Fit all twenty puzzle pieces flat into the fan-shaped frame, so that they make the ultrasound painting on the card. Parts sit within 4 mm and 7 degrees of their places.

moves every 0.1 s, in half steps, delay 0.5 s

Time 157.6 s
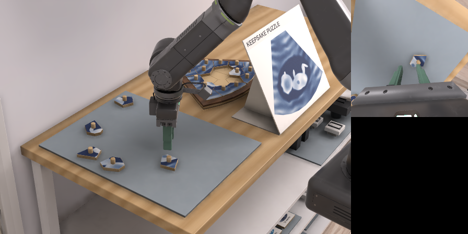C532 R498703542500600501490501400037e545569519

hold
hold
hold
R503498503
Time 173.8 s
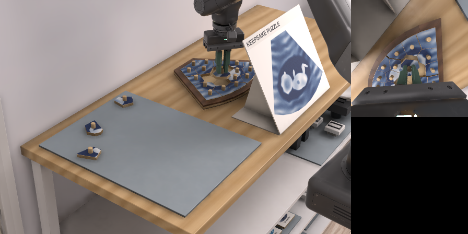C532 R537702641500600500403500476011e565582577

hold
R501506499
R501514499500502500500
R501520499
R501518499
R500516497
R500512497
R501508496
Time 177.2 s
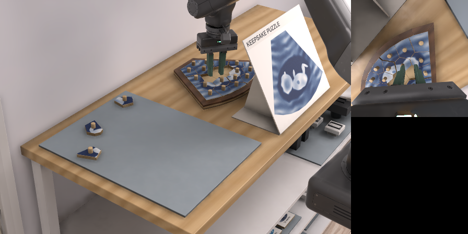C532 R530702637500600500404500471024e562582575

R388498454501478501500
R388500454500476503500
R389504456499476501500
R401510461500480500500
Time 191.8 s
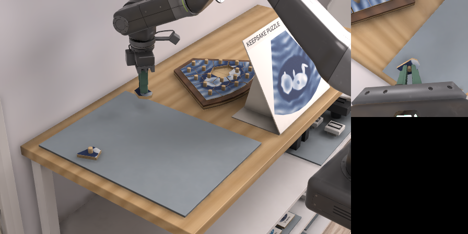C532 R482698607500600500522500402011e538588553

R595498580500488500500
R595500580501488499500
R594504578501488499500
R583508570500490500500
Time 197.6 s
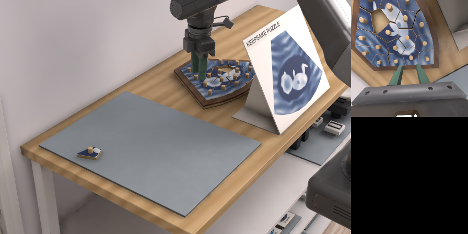C532 R517701629500600501539501408037e555582569

R419500400499510501500
R420500402499510501500
R420498402499508501500
R419498400500508500500
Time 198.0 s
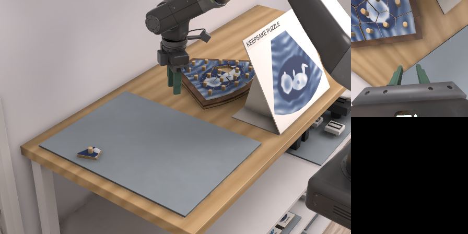C532 R499701608500600501532501405037e547581556

R419500400500510500500
R419502400499510501500
R423502404499508501500
R430506414499508501500
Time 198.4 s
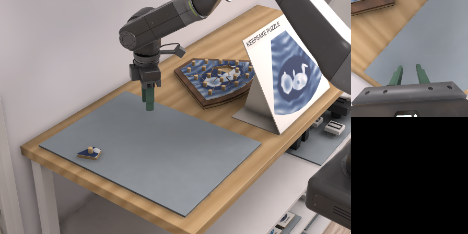C532 R481701586500600501526501403037e538583544

R441512428499506501500
R460514449499504501500
R476514468
R491508486
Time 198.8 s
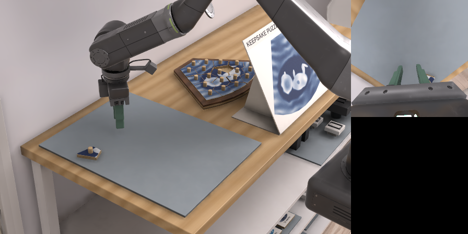C532 R461701562500600501518500402037e528589529

R499502496
hold
hold
hold
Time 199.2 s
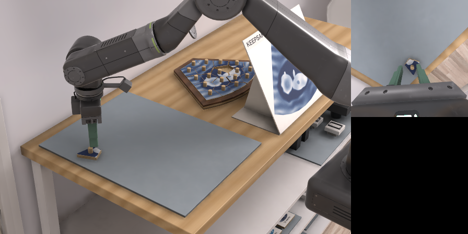C532 R450704549500600500514500401037e524595523

hold
hold
R503496503
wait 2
R503498500
hold
R503504500
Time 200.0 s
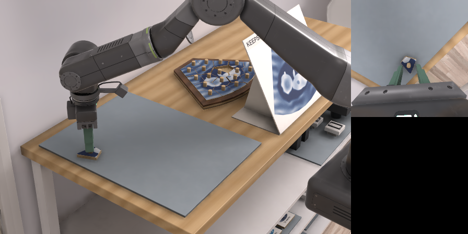C532 R449705547500600500514500401037e523596522

R503512500500502500500
R503518500
R503520500
R503516500500500500463
hold
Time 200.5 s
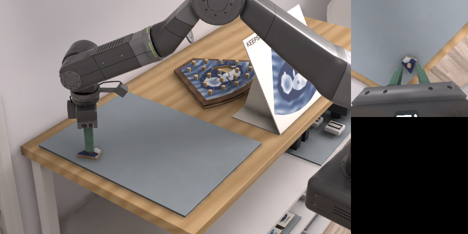C532 R449705548500600500514500401037e523596522

R501500501
hold
hold
hold
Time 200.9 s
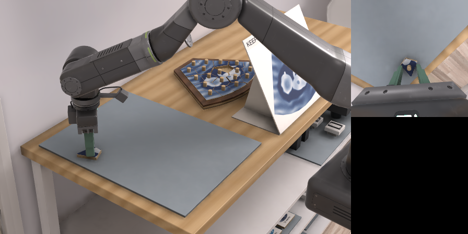C532 R449709548500600500513500401037e522598522

hold
hold
R503486500
R504472501
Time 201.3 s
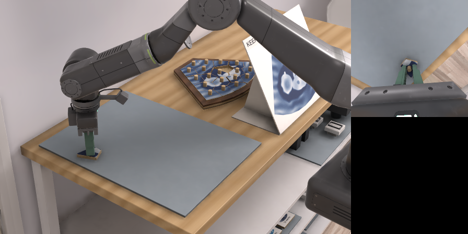C532 R449710548500600500513500401011e521599522

R510460510
R520460520
R534464539500504500500
R550470560500506500500
R566478579500508500500
R577488590500508500500
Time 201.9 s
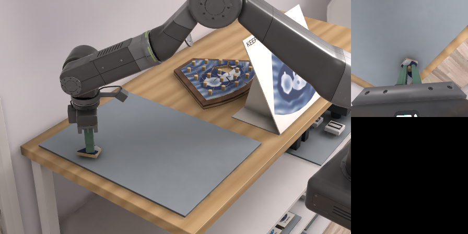C532 R449707548500600500513500401011e522597522

R583494596500508500500
R581496597501508499500
R581498597501510499500
R581498597500510500500
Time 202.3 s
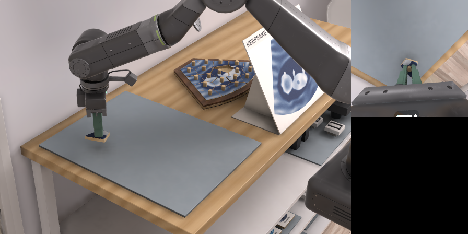C532 R455700556500600500511500401011e527590527

R581498597500508500500
R580498596501508499500
R580498596501510499500
R581498597500510500500
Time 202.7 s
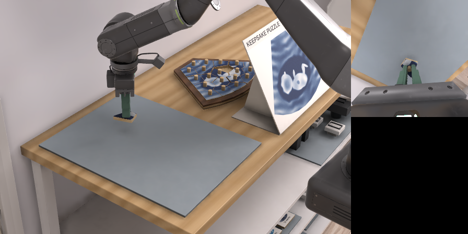C532 R474698579500600500504500400011e537583541

R581498597500508500500
R580498596501508499500
R580500596503510500500
R581500594501510501500
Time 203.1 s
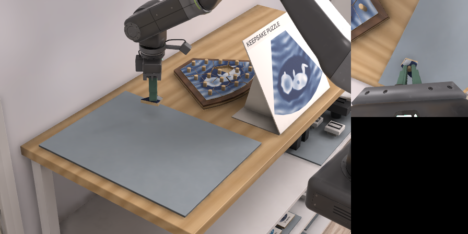C532 R489698597500600500498500400011e543581550

R581498594500508500500
R580498596501508499500
R580500596501510499500
R577504593500510500500
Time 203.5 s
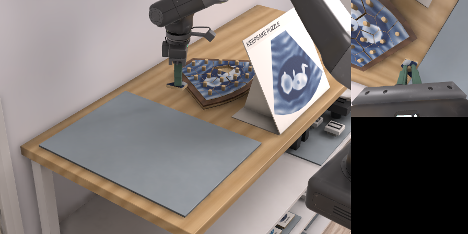C532 R506698618500600500492500400011e551581562

R570508583500508500500
R559512569501506499500
R541512546503504500500
R526514528
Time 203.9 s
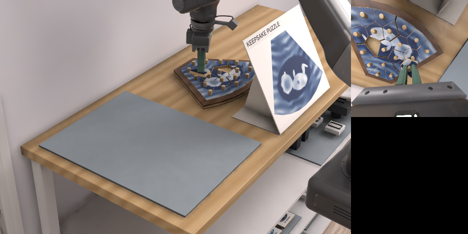C532 R523698639500600500485500401011e559584574

R513508513
hold
hold
hold
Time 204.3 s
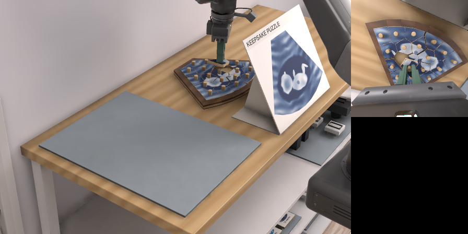C532 R538700657500600500479500402011e566590585

hold
hold
R499498496
R497498494
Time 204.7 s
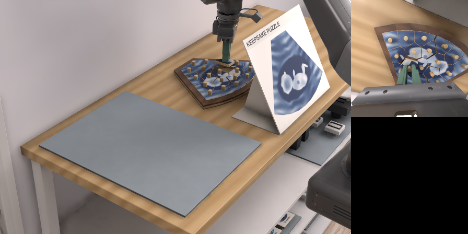C532 R542703661500600500478500402011e568592588

hold
hold
hold
hold
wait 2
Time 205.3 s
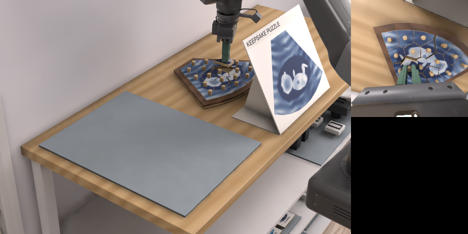C532 R541703661500600500478500402011e567592588

R500506500
R500514500500502500500
R501518499
R501516499500500500500
R500516497
R500514497
R500508497
R501504499
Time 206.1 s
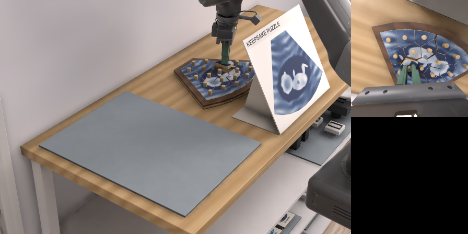C532 R541705661500600500477500403011e567593588

R501502499
R501502499
hold
hold
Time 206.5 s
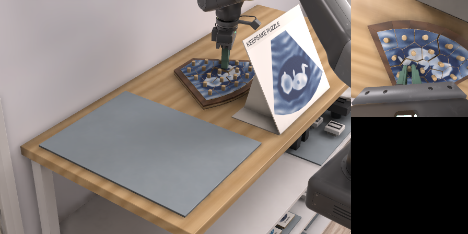C532 R541708661500600500478500403011e566595589

hold
R500498497500500500512
hold
hold
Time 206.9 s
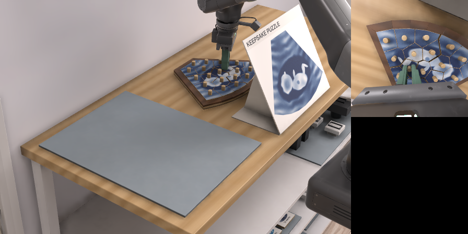C532 R541709661500600500478500403011e566596590

hold
hold
hold
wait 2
R501486499
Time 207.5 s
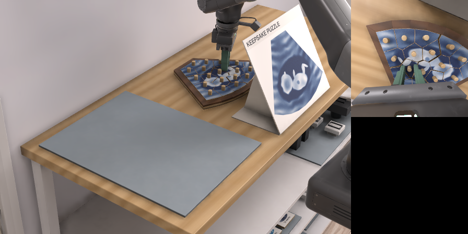C532 R541709661500600500478500403023e566596590

R500472497
R499454496500506500500
R497440489500512500540
R493428479500522500540
R488420466500530500540
R486418455500534500540
R484418448500534500540
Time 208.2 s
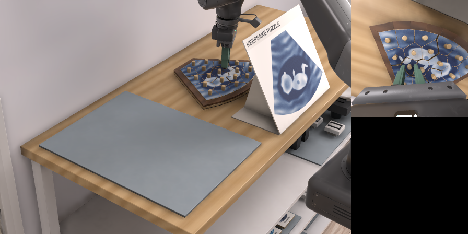C532 R541706661500600500477500403023e567595589

R483424446500536500535
R481432448500534500500
R486450455499526499500
R490466468499518499500
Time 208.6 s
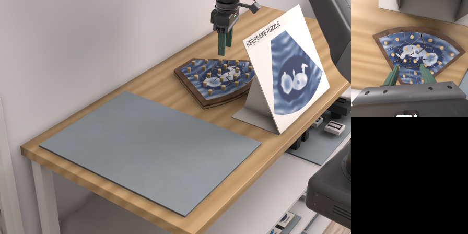C532 R539690656500600500460500408067e569585583

R496482484500510500500
R500492494
hold
hold
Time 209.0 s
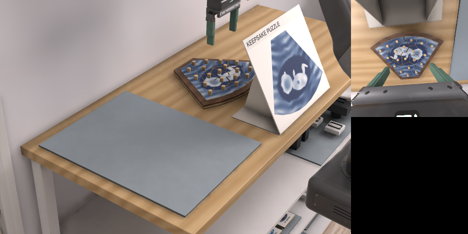C532 R536675645500600501438500421110e571574572

hold
R500498497
hold
hold
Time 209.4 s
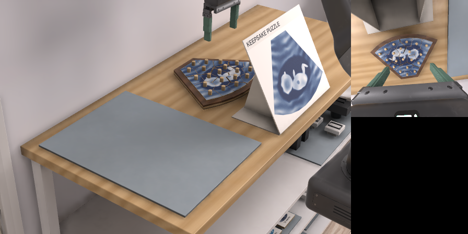C532 R535672642500600501433501425110e571570568

hold
hold
hold
hold
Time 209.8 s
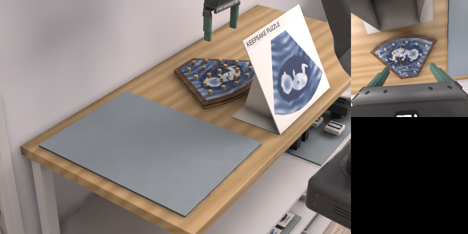C532 R535672642500600500434500425110e571570568

hold
hold
hold
hold
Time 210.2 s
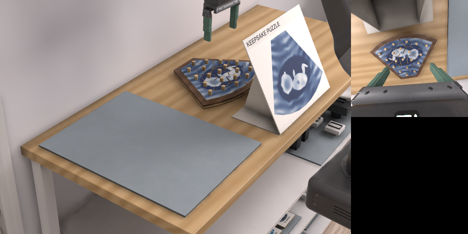C532 R535672642500600500434500425110e571570568

done
